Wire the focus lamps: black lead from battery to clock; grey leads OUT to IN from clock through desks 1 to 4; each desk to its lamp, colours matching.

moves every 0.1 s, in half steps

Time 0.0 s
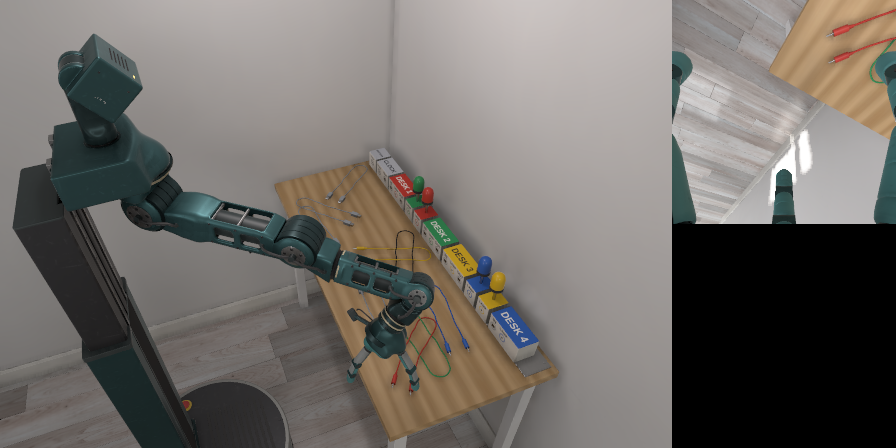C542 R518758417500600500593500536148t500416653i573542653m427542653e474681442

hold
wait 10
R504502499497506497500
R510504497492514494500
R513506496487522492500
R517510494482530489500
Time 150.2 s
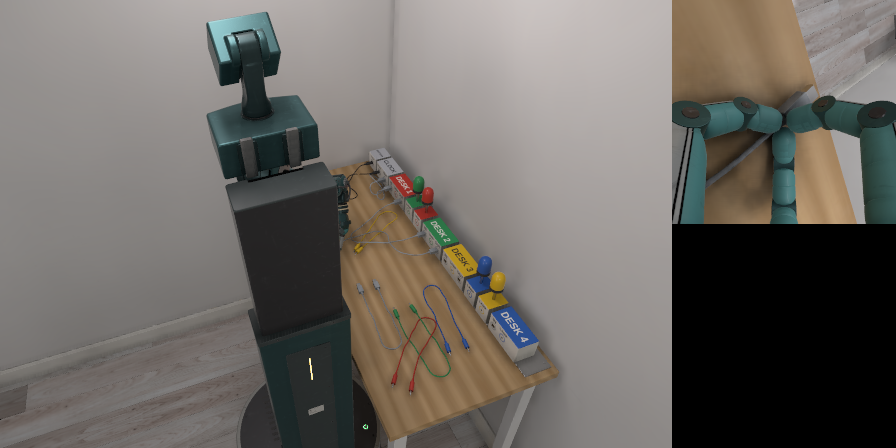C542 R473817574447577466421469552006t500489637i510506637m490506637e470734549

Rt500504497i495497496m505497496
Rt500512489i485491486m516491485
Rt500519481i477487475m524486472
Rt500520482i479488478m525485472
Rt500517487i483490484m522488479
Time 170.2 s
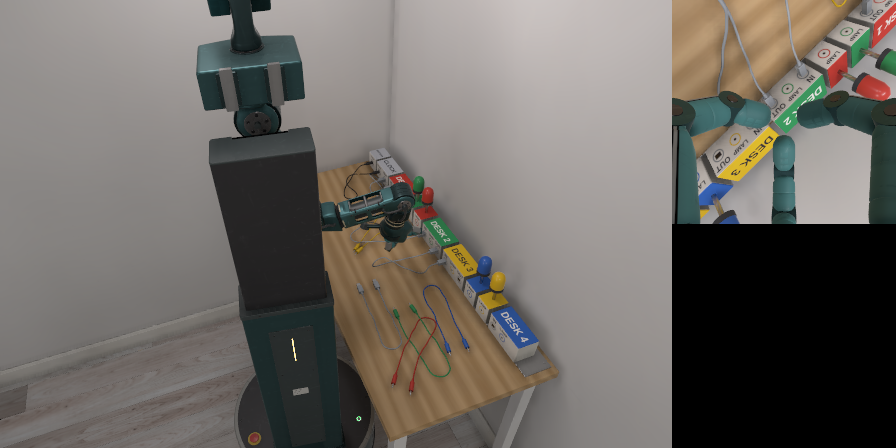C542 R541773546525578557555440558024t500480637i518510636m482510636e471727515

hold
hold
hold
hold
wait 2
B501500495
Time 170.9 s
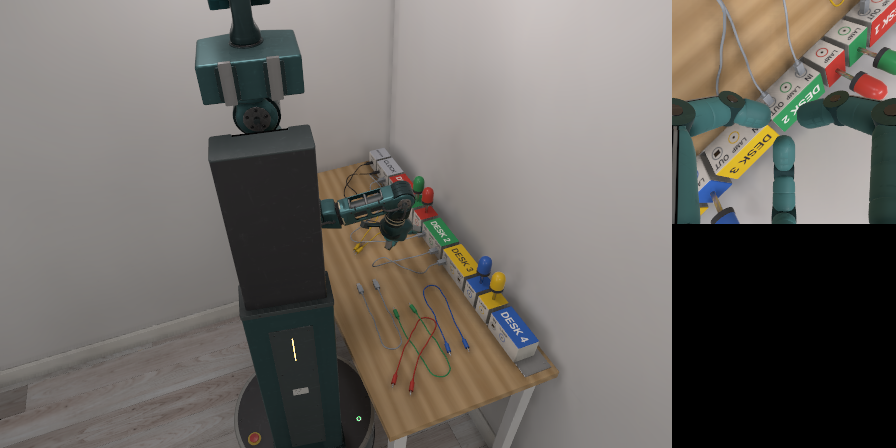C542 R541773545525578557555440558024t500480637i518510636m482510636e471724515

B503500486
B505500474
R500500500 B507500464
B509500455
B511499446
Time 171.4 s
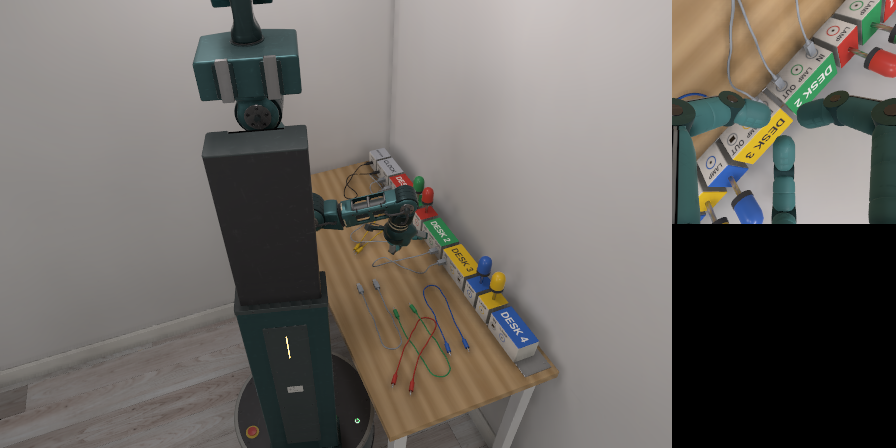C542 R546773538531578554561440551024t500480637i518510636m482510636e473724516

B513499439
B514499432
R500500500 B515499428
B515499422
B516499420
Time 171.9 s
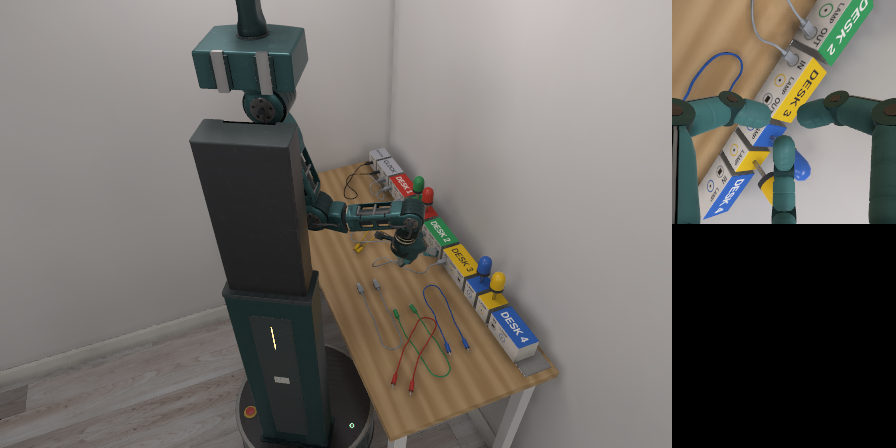C542 R554773521544578545572440534024t500480637i518510636m482510636e478724517

B516499419
B516499419
B515499421
B514499425
R499498498 B513499431
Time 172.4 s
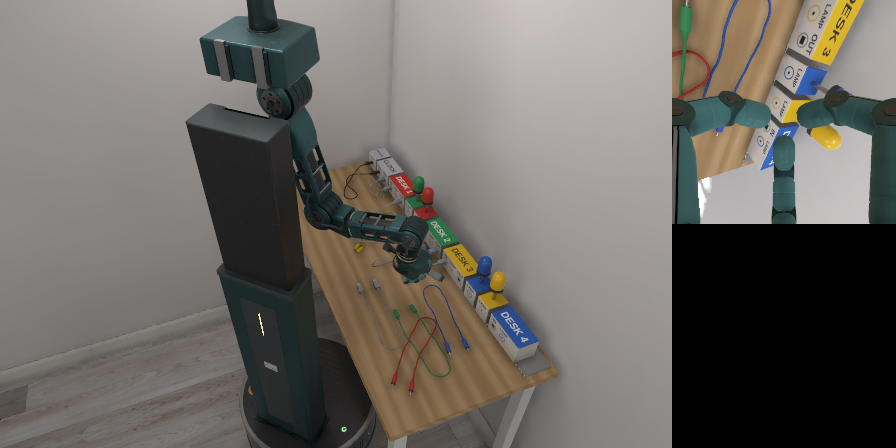C542 R557773499555578530579440512024t500480637i518510636m482510636e483724518

B511499437
B510499445
R500500500 B508499454
R501500502 B506499465
B504499476
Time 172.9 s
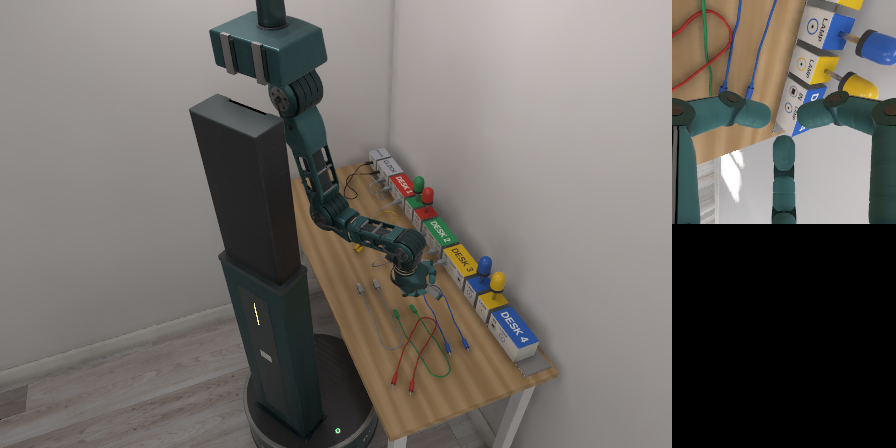C542 R556772485559578520580440497024t500480637i518510636m482510636e487724517

B502499486
hold
hold
hold
R501500502
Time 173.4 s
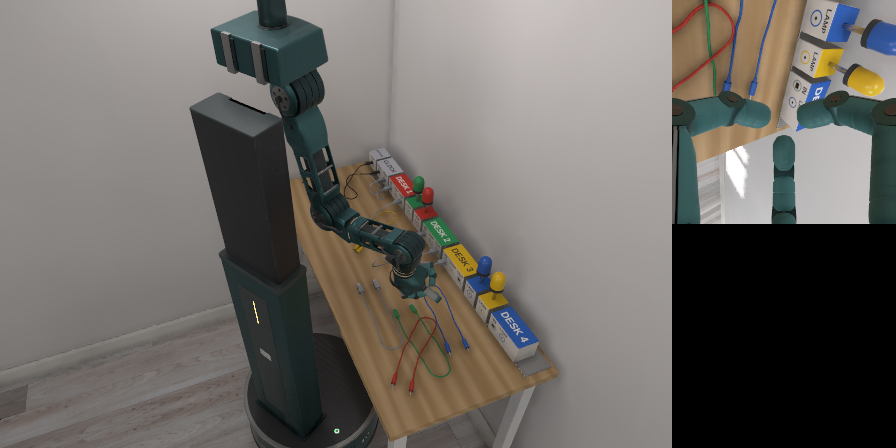C542 R556772484560578519580440496024t500480637i518510636m482510636e487724517

R501500502
hold
hold
R494506508499492503500 B500500500
R485514518499482504500
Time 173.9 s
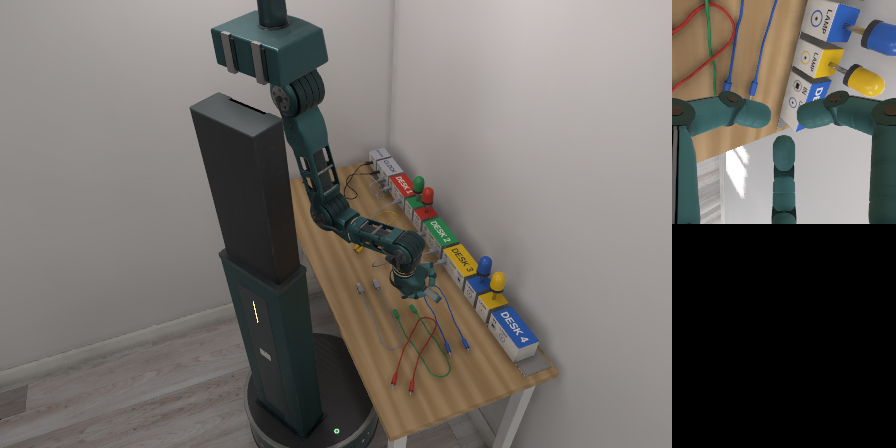C542 R555773484559578519580440497024t500480637i518510636m482510636e487724517

R476524531499474509500
R469532540500466513500
R462544550502460518500
R456552558505456523500
R451558564509454527500
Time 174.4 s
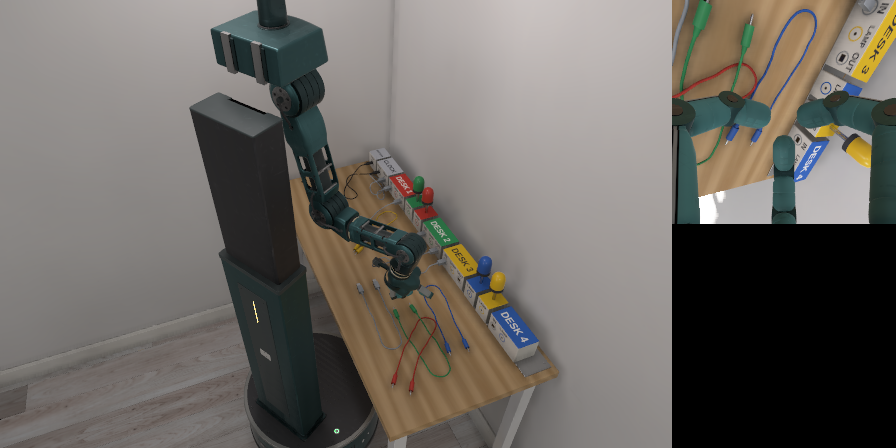C542 R546783496539584536584451523024t500480637i518510636m482510636e486724520

R449560565509454529500
R450560567512456530500
R452556566511456528500
R458548558510462524500
R465540549509468520500
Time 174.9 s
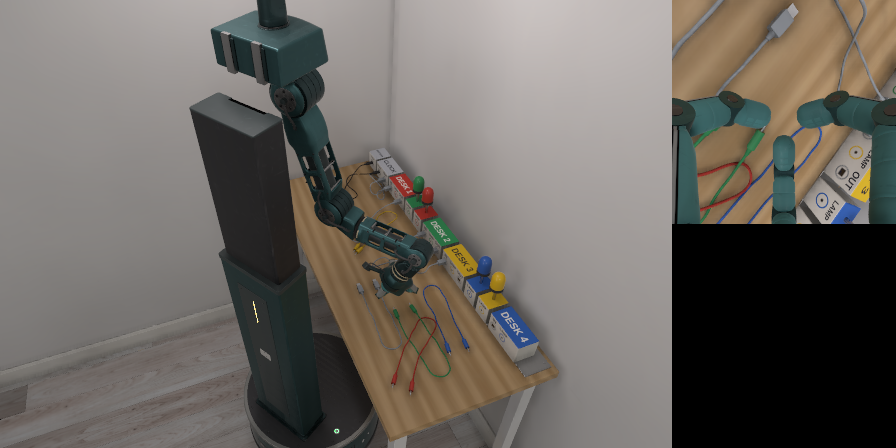C542 R533796512503585552580467549024t500480637i518510636m482510636e490724521

R474532538509476514500
R481524527507482508500
R492512513504490505500
R497504505501496502500
hold
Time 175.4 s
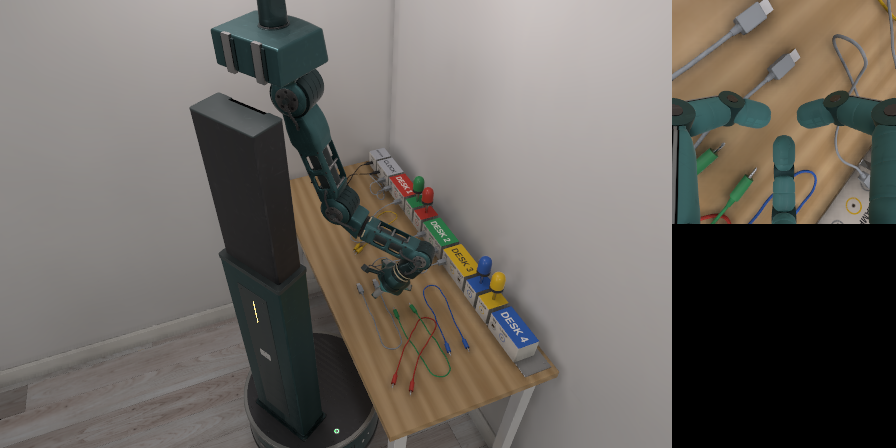C542 R528803519486582556574471561024t500480637i518510636m482510636e494723522

hold
R491508511
R482518523504500501500
R476530531509496503500
R477538533511496503500
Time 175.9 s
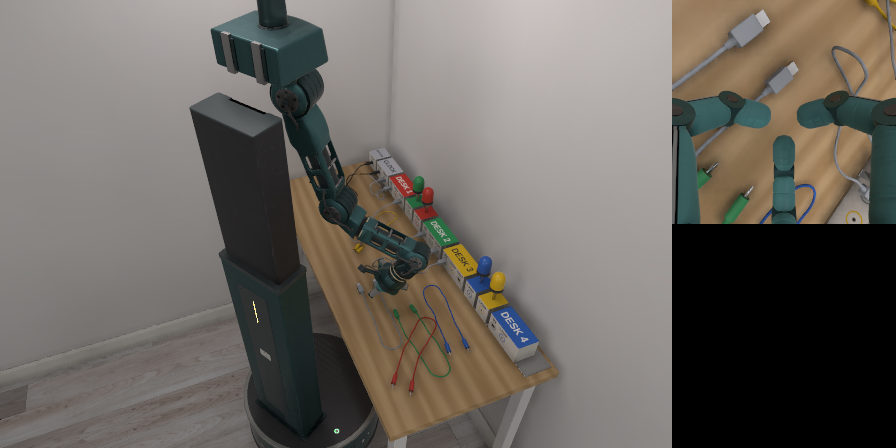C542 R525805522485581557574470561024t500480637i518510636m482510636e493723522

R481542527509496501500
R485542519
R493536511
R497526505500500500500
R499516503
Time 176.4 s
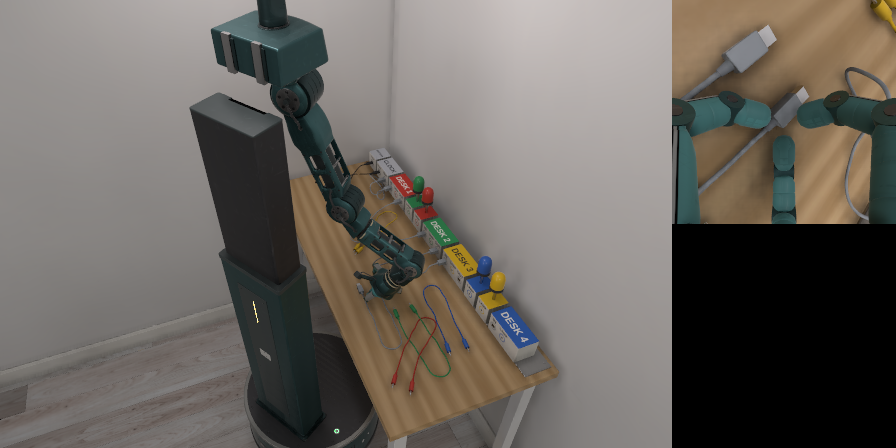C542 R521816528483577561573468561024t500480637i518510636m482510636e498721521

R500512500
hold
hold
R500504500t500505500i496497500m503498501
hold
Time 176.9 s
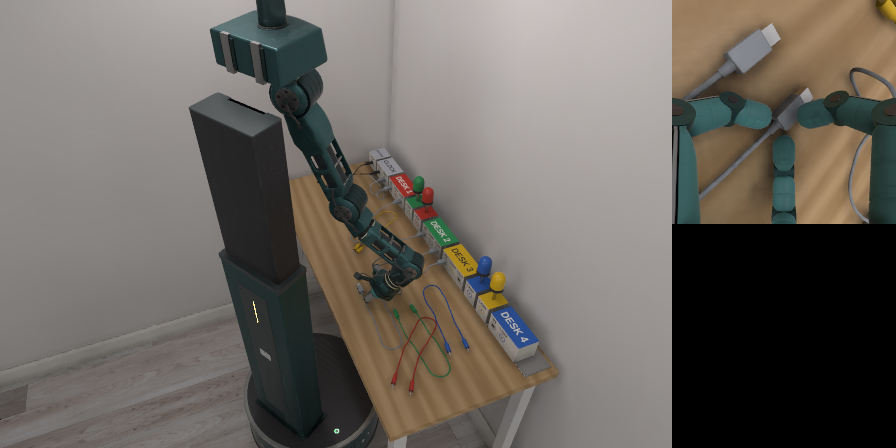C542 R521817528483577561572468561022t500481636i517510637m483510636e500721521

Rt500505500m504498501
Rt500504500i495497500m504498500
Rt500504500m504498500
Rt500504500i496497500m504498500
Rt500504500i495497499m504498500
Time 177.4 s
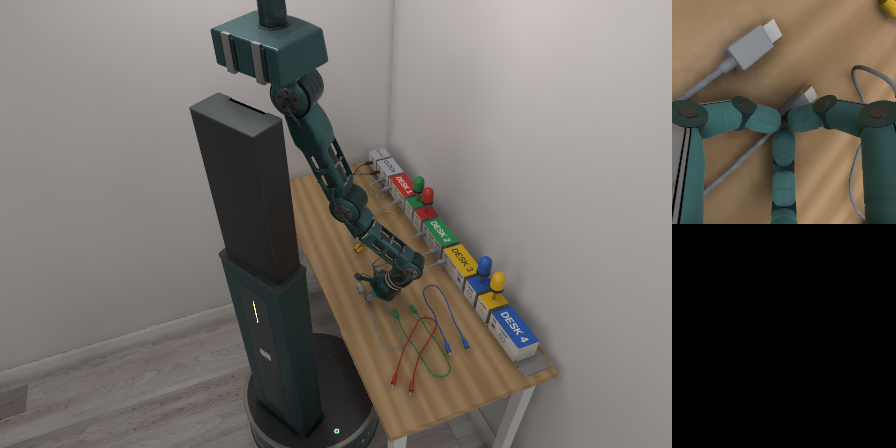C542 R522817528483578561572468561008t500488636i510506637m489506636e500721521

Rt500504500m504498500
Rt500503497i495497496m505497496
Rt500511490i485491486m516491485
Rt500518483i477487476m524486473
Rt500519483i479488478m524486474
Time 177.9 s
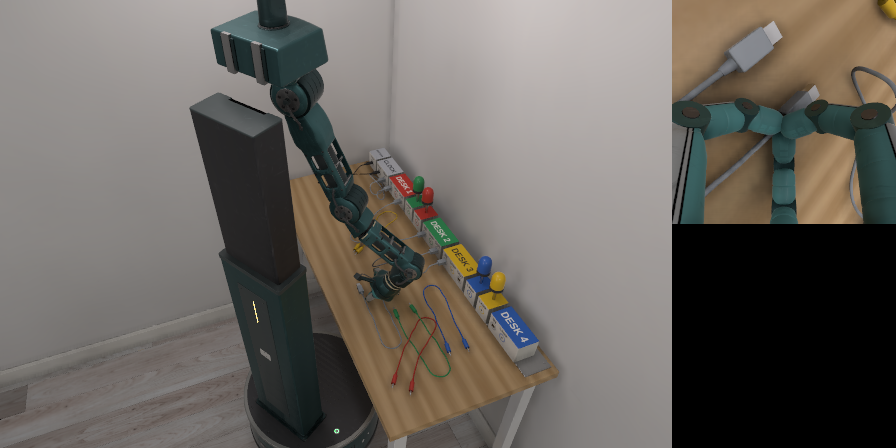C542 R522817528483577561572468561001t500490635i505503633m491505636e500721520

Ri479488478
Rt500520483i478487477m525485473
R498498501t500521482i478487476m526485472
R498494501m526485471
R502486499t500520483i478488478m525486473
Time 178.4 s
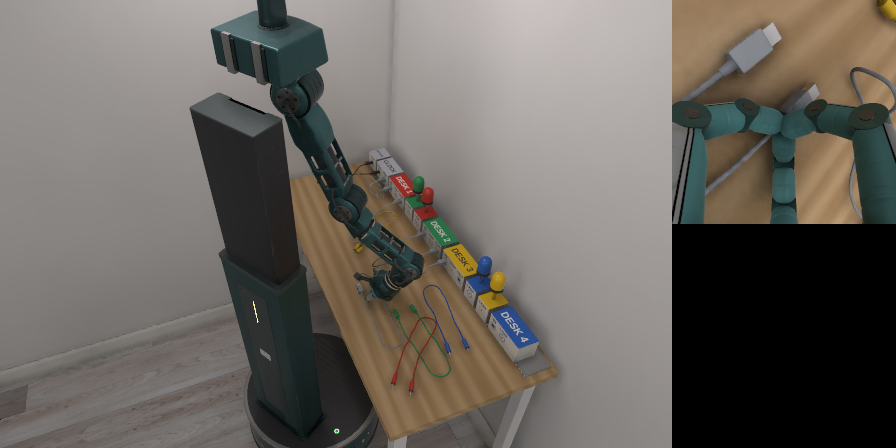C542 R521817528483577561573468561001t500490636i505503634m491505637e499721521

R506478494t500517486i482489482m522487478
R508470487t500516487i483490484m520488480
R513464481
R517464480
R517468480
